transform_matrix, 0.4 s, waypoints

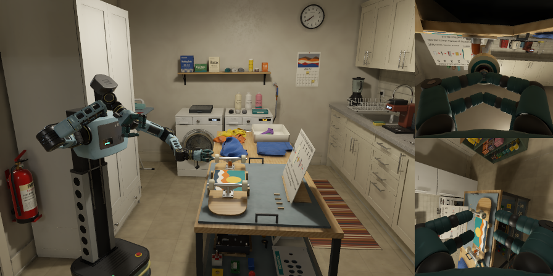R 540 -228 392, 79 0 -61, -57 -36 -74, 30, tips 19 -23 109, 19 23 109, -19 23 109, -19 -23 109. L 628 343 125, 92 39 0, -39 92 -4, 3, tips 19 10 109, 19 -10 109, -19 -6 108, -19 5 108. Base. Camera 1450 -1280 738, -46 85 -26, 88 47 -1
right matrix: 0.223 -0.568 0.792 0.540 -0.931 -0.364 0.000 -0.228 0.288 -0.738 -0.610 0.392; gripper: 0.030; thumb: 0.019 -0.023 0.109; index: 0.019 0.023 0.109; middle: -0.019 0.023 0.109; ring: -0.019 -0.023 0.109
left matrix: 0.017 -0.391 0.920 0.628 -0.039 0.919 0.391 0.343 -0.999 -0.043 0.000 0.125; gripper: 0.003; thumb: 0.019 0.010 0.109; index: 0.019 -0.010 0.109; middle: -0.019 -0.006 0.108; ring: -0.019 0.005 0.108
base: 0.000 0.000 0.000

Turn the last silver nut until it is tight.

right matrix: 0.223 -0.568 0.792 0.540 -0.932 -0.364 0.002 -0.228 0.287 -0.738 -0.610 0.392; thumb: 0.019 -0.023 0.108; middle: -0.019 0.023 0.110
left matrix: -0.351 -0.184 0.918 0.636 0.805 0.441 0.396 0.327 -0.478 0.878 -0.006 0.116; gripper: 0.000; thumb: 0.019 0.003 0.104; index: 0.019 0.000 0.102; middle: -0.019 0.001 0.102; ring: -0.019 -0.002 0.102
